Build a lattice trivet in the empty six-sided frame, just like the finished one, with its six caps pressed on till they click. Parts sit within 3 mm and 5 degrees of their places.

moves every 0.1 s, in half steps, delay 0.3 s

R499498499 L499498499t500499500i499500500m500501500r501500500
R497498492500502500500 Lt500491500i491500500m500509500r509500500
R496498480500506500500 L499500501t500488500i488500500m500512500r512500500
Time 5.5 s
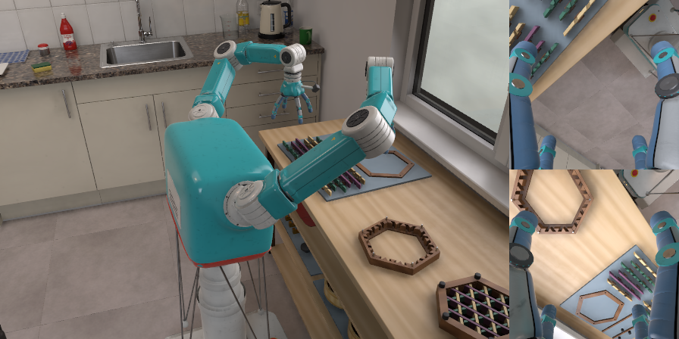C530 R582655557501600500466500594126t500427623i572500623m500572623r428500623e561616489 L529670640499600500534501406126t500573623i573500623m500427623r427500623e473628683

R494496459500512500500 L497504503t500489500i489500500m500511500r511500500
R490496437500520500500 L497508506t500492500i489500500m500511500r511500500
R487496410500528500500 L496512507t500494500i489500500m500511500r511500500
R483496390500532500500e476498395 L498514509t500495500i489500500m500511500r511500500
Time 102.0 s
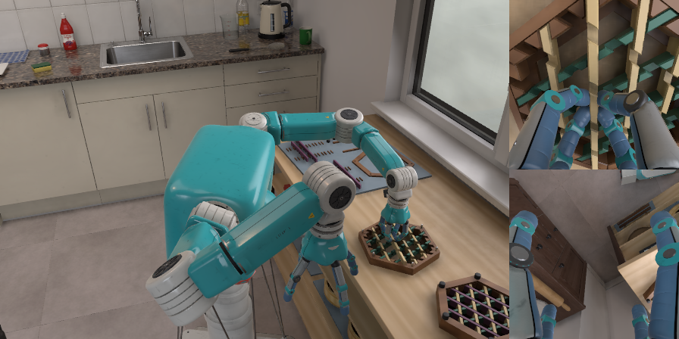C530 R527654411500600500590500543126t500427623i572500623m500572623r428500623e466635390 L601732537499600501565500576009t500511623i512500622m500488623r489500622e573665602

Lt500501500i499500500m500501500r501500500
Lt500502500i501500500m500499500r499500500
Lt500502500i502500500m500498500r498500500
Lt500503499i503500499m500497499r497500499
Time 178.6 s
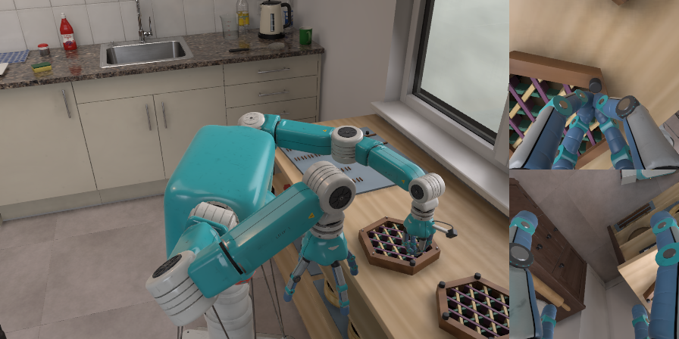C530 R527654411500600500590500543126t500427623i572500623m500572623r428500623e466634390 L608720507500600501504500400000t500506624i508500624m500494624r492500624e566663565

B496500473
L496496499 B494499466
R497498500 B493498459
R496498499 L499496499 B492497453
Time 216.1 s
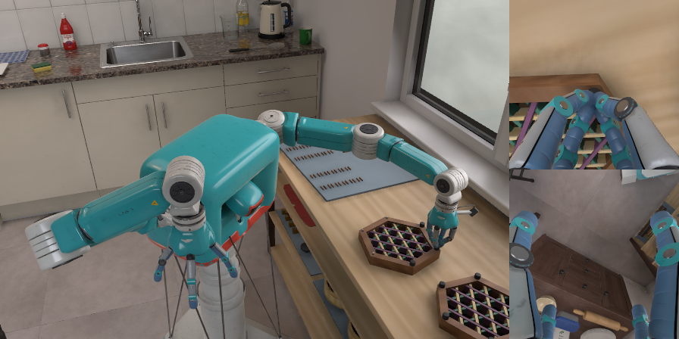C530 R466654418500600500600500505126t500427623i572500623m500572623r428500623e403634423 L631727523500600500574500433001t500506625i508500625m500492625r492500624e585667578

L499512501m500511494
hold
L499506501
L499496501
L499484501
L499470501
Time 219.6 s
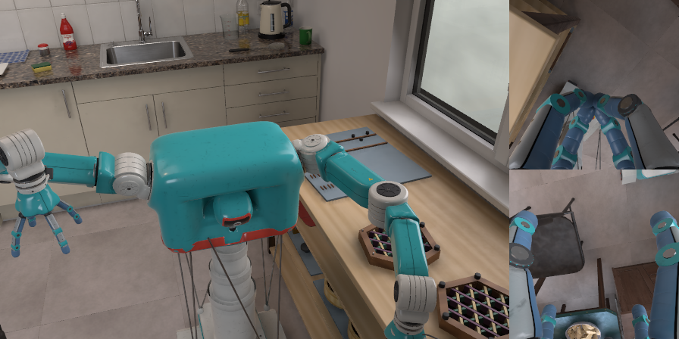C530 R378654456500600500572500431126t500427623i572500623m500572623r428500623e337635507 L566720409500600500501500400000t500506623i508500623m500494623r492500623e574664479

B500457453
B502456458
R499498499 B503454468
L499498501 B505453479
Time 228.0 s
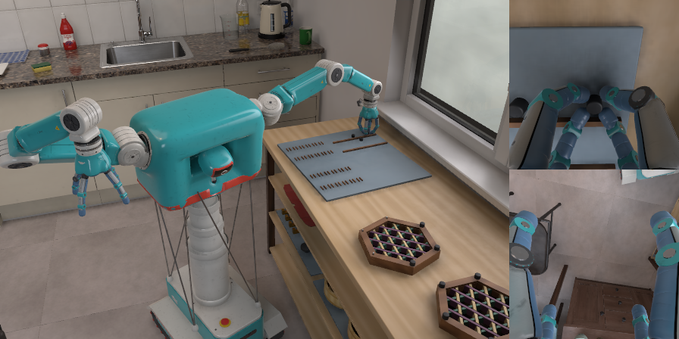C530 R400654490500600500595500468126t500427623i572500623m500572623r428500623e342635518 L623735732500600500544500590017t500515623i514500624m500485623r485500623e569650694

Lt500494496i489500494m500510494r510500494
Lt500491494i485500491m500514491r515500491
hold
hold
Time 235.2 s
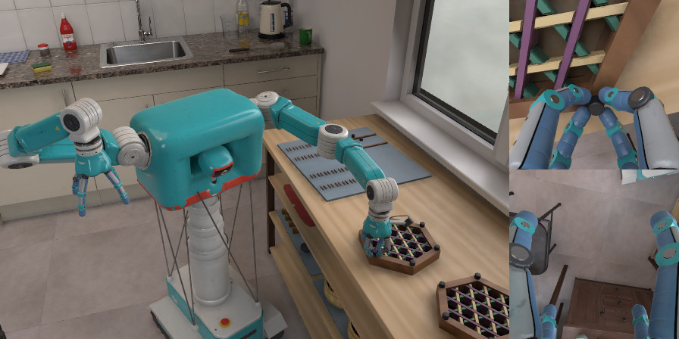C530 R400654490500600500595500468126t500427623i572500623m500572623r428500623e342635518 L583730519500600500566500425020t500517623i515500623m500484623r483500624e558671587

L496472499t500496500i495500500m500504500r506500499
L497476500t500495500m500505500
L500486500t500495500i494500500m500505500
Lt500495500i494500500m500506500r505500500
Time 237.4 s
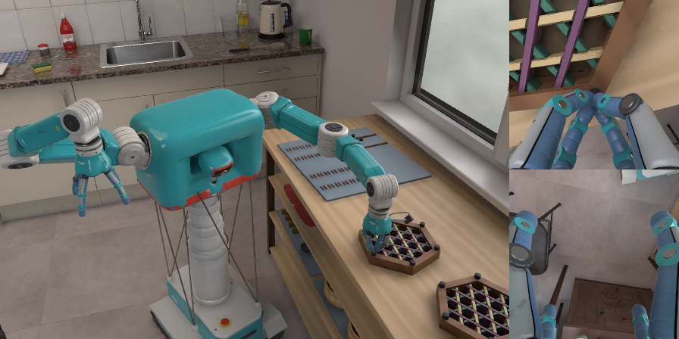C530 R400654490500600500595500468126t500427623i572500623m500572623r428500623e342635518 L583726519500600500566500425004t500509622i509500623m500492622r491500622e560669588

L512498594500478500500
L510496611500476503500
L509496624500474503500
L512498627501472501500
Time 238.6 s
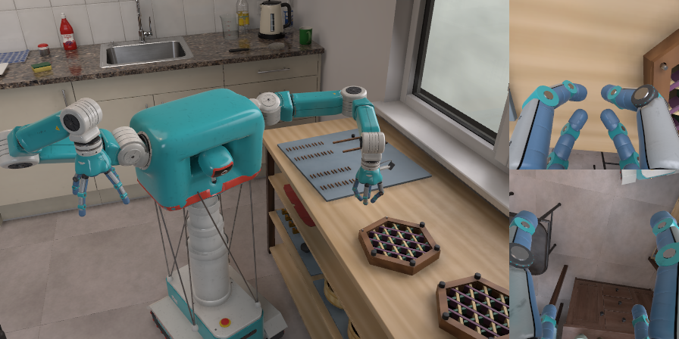C530 R400654490500600500595500468126t500427623i572500623m500572623r428500623e342635518 L590723585501600500595499469024t500519623i519500623m500481623r481500623e585660661

L514498628500472500500
L514498631500472500500
L514498628500470500500
L515498630501470501500
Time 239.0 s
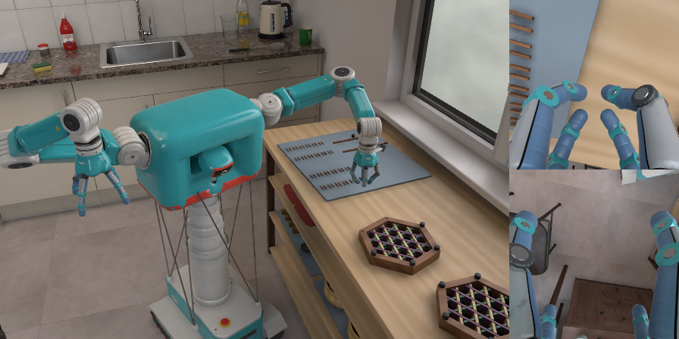C530 R400654490500600500595500468126t500427623i572500623m500572623r428500623e342635518 L593723614500600500600500491024t500519623i519500623m500481623r481500623e575648684

L514498631501470501500e430448547
L515498630500470500500e434458540
L515498630500472500500
L515498632500472500500
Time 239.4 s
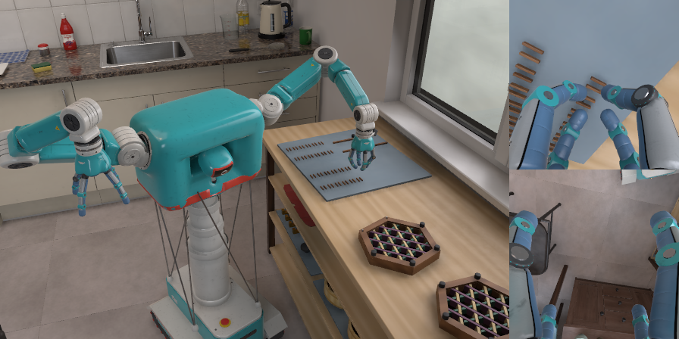C530 R400654490500600500595500468126t500427623i572500623m500572623r428500623e342635518 L596723645500600500599500516024t500519623i519500623m500481623r481500623e559635697

L514498631501470499500
L515498630501470499500
L514498631501470501500e474498517
L514498628501470501500e481506518
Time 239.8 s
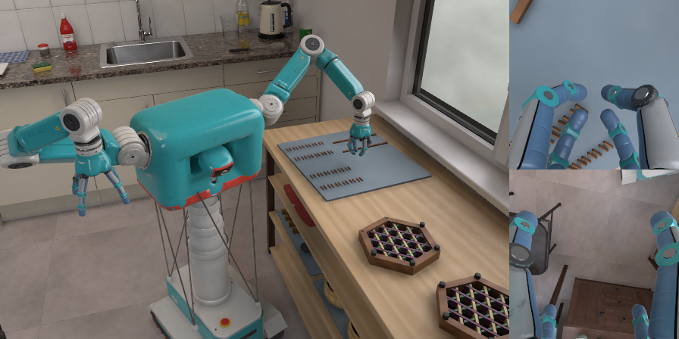C530 R400654490500600500595500468126t500427623i572500623m500572623r428500623e342635518 L600723673500600500593500537024t500519623i519500623m500481623r481500623e548628702

L514498628500470500500
L514498628500472500500
L513498611501476499500
L510500590501480499500
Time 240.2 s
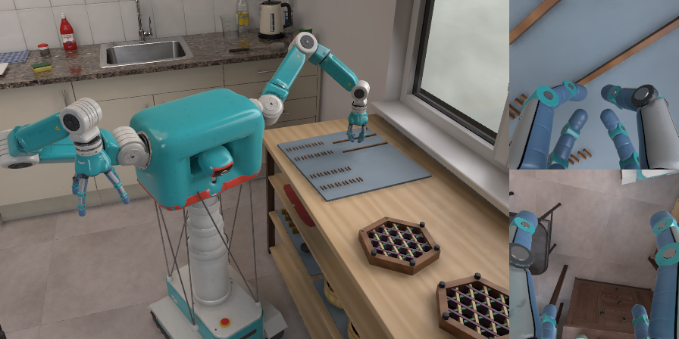C530 R400654490500600500595500468126t500427623i572500623m500572623r428500623e342635518 L602723698500600500583500555024t500519623i519500623m500481623r481500623e543628706

L507508563500486500500
L505516539501490501500
L502520518
L500518506
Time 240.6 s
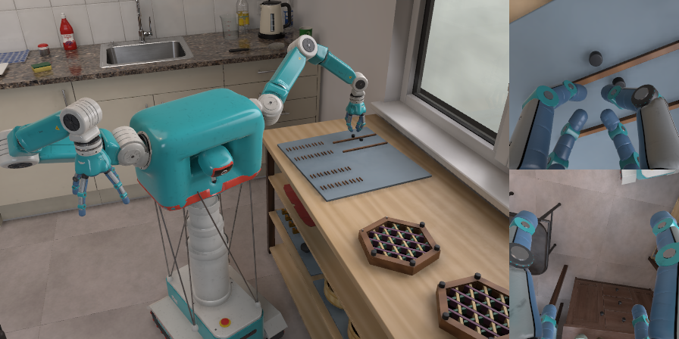C530 R400654490500600500595500468126t500427623i572500623m500572623r428500623e342635518 L605724722500600500572500569024t500519623i519500623m500481623r481500623e545632707

L500512500
hold
hold
hold
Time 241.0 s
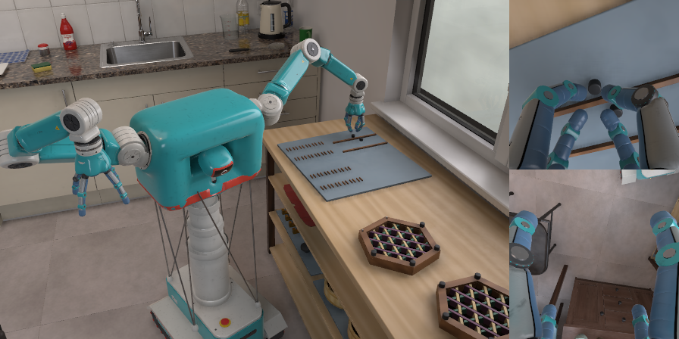C530 R400654490500600500595500468126t500427623i572500623m500572623r428500623e342635518 L605728724500600500570500571024t500519623i519500623m500481623r481500623e548634707

hold
hold
hold
L500500500
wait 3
L497506503
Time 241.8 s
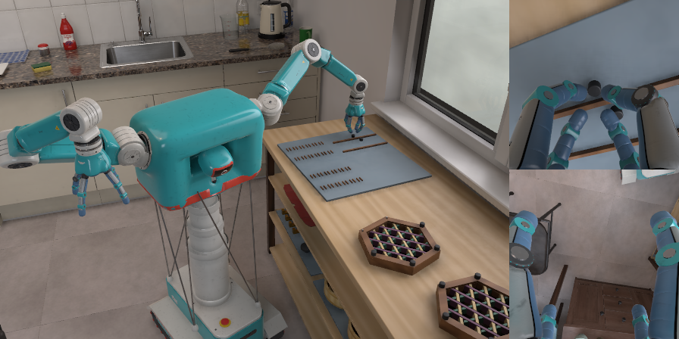C530 R400654490500600500595500468126t500427623i572500623m500572623r428500623e342635518 L605728724500600500570500571024t500519623i519500623m500481623r481500623e548634707

L497516506
L499522504
L499522501e506514503
L499516501
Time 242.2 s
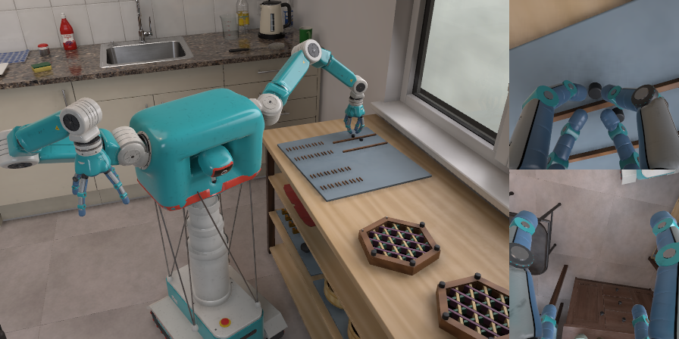C530 R400654490500600500595500468126t500427623i572500623m500572623r428500623e342635518 L605730725500600500571500571024t500519623i519500623m500481623r481500623e549635706

L497508503
L496506504
L494506503t500496500i496500500m500504500r504500500
L497504503t500495500i495500500m500505500r505500500
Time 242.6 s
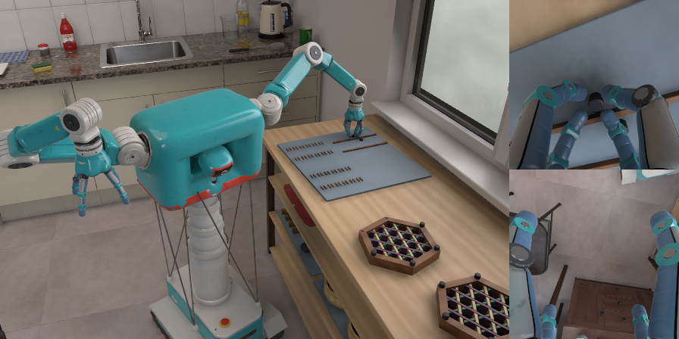C530 R400654490500600500595500468126t500427623i572500623m500572623r428500623e342635518 L605734725500600500570500571024t500519623i519500623m500481623r482500623e550637707

L499502501t500495500i495500500m500505500
Lt500495500i495500500m500505500r505500500
Lt500495500i495500500m500505500r505500500
Lt500499500i497500500m500501500r503500500
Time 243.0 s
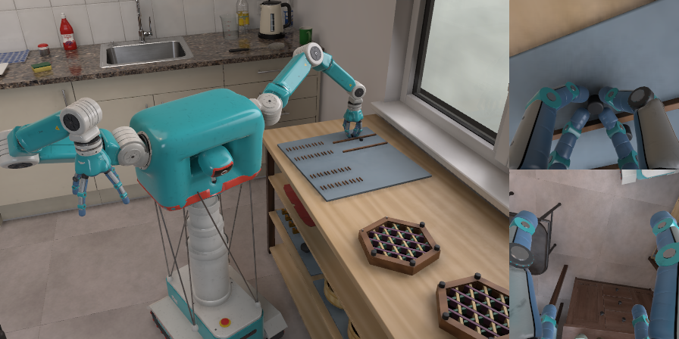C530 R400654490500600500595500468126t500427623i572500623m500572623r428500623e342635518 L604735726500600500570500571015t500514623i514500623m500485623r486500623e550637707

Lt500497498i494500497m500506497r505500497
Lt500493496i490500494m500511494r510500494
Lt500490494i486500492m500514492r513500492
Lt500491495i487500493
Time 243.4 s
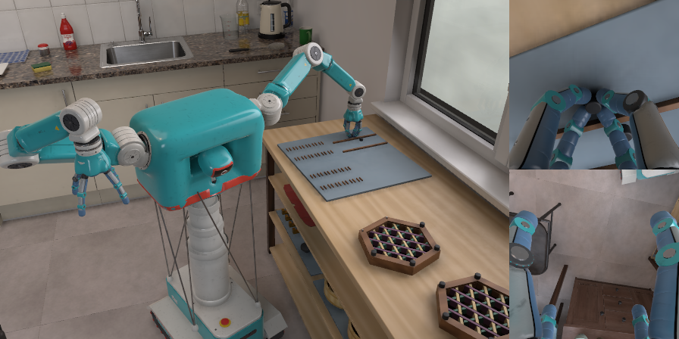C530 R400654490500600500595500468126t500427623i572500623m500572623r428500623e342635518 L604735726500600500570500571012t500512623i513500623m500487623r488500623e550637707

Li488500493
L500488500
L500470500
L497450494500502500500
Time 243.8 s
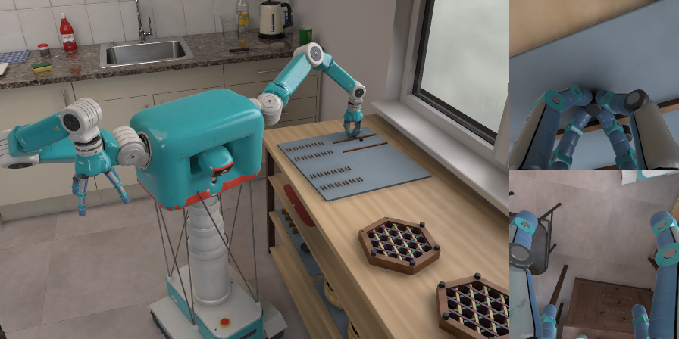C530 R400654490500600500595500468126t500427623i572500623m500572623r428500623e342635518 L604735726500600500571500571010t500511623i512500623m500488623r488500622e550637707

L496438480500506500500
L494448459500514500500
L492470434500522500500
L488488409500530500500
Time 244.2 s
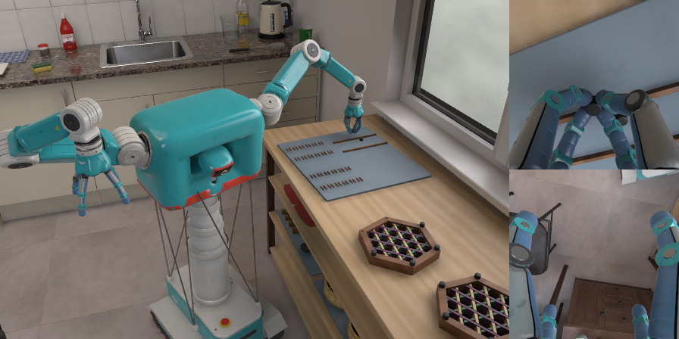C530 R400654490500600500595500468126t500427623i572500623m500572623r428500623e342635518 L604725723500600501573500568010t500511623i512500622m500488623r488500622e546633707

L486494387500536500500e488484495
L482496376499540499500
L482498371497542500500
L482498373499542501500
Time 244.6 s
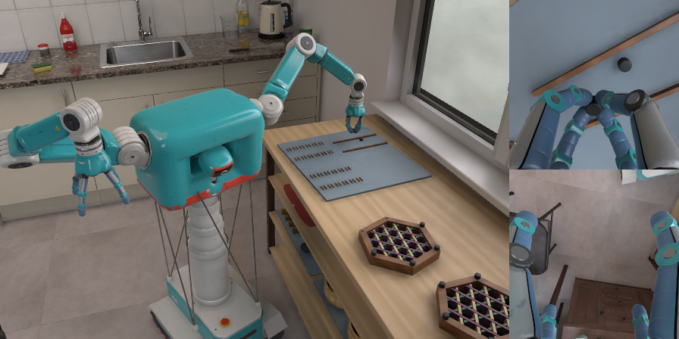C530 R400654490500600500595500468126t500427623i572500623m500572623r428500623e342635518 L601722705500600501585499553010t500511623i512500622m500488623r488500622e542628706

L482498373499542501500
L482498373500542500500e535514488
L482498373500542500500e545524486
L484498372500542500500e553530480
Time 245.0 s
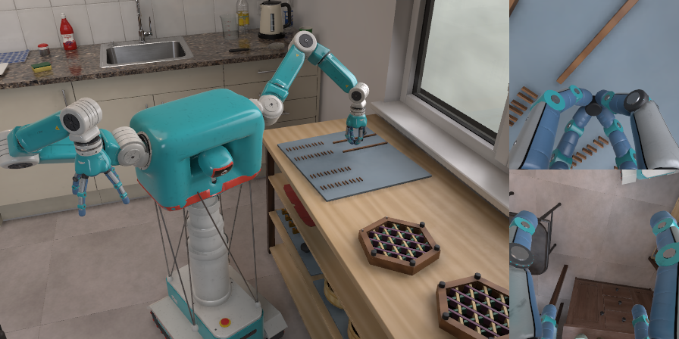C530 R400654490500600500595500468126t500427623i572500623m500572623r428500623e342635518 L598722677500600500597500523010t500511623i512500622m500488623r488500622e545626703

L482498371499542501500
L482498371499542501500
L482498371499544499500
L482498373499542499500
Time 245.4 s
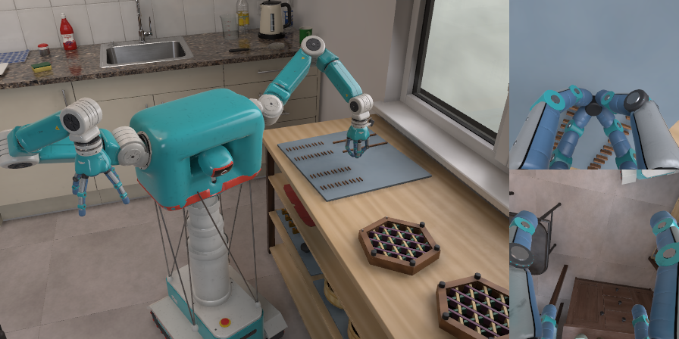C530 R400654490500600500595500468126t500427623i572500623m500572623r428500623e342635518 L594722649500600501600500491010t500511623i512500622m500488623r488500622e556633699

L482498373500542500500
L484498372500542500500
L484498372500542500500
L482498373500542500500e553558394
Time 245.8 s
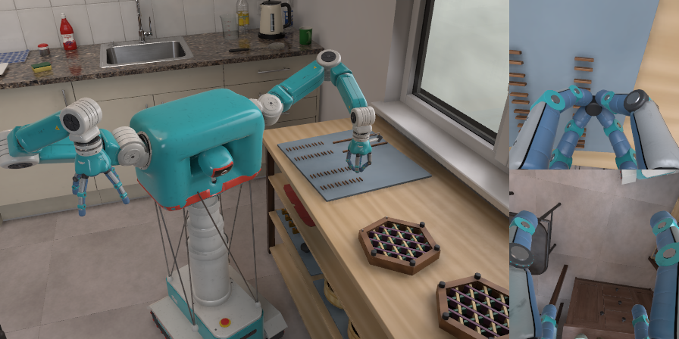C530 R400654490500600500595500468126t500427623i572500623m500572623r428500623e342635518 L590723617500600500590500455010t500511623i512500622m500488623r488500622e573646687

L482496373499542499500e540544388
L481496372499542499500
L481498372500542500500
L482498373500542500500
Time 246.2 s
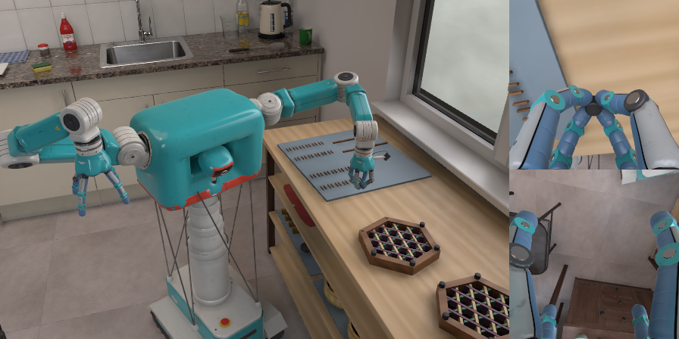C530 R400654490500600500595500468126t500427623i572500623m500572623r428500623e342635518 L587722592500600500574500432010t500511623i512500622m500488623r488500622e584659664

L482498376499542499500
L483498385499538499500
L485496403499532499500
L489498428497524500500
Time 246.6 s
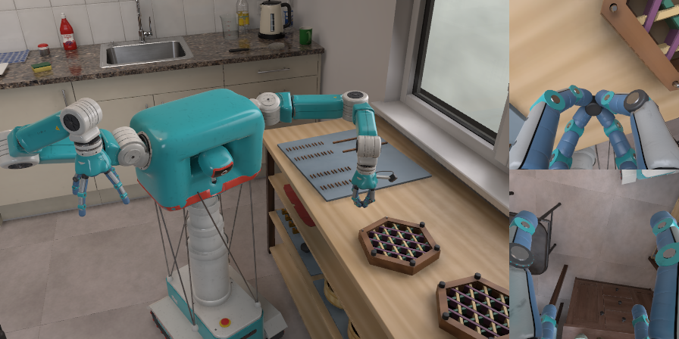C530 R400654490500600500595500468126t500427623i572500623m500572623r428500623e342635518 L582723561500600500545500411010t500511623i512500622m500488623r488500622e586666637

L494500456499516499500
L496500478499508499500
L498500490
hold
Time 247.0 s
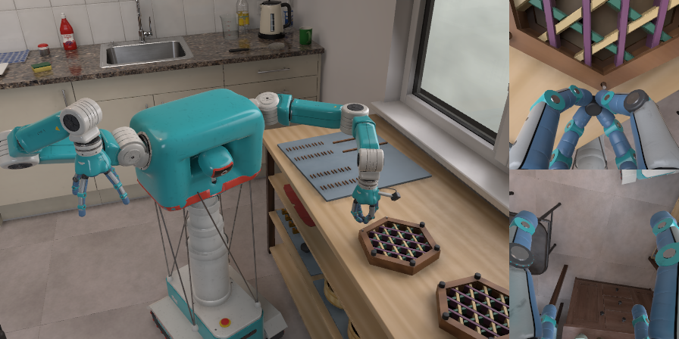C530 R400654490500600500595500468126t500427623i572500623m500572623r428500623e342635518 L581723547500600500530500405010t500511623i512500622m500488623r488500622e582668620

L500498503500500500500
hold
hold
hold
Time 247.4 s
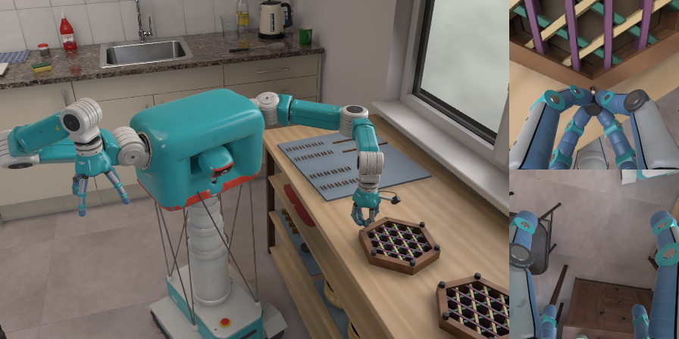C530 R400654490500600500595500468126t500427623i572500623m500572623r428500623e342635518 L580723546500600500530500405010t500511623i512500622m500488623r488500622e581669619

L499510501
L499520501
L499520501
L500514500
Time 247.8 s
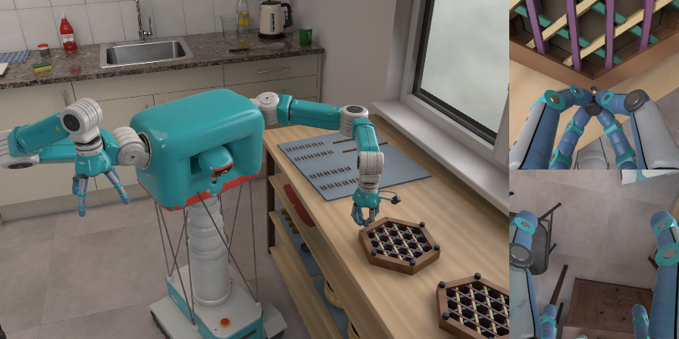C530 R400654490500600500595500468126t500427623i572500623m500572623r428500623e342635518 L581724547500600500530500405010t500511623i512500622m500488623r488500622e581669619

L499508501
L499504501
L500502500
L500504500
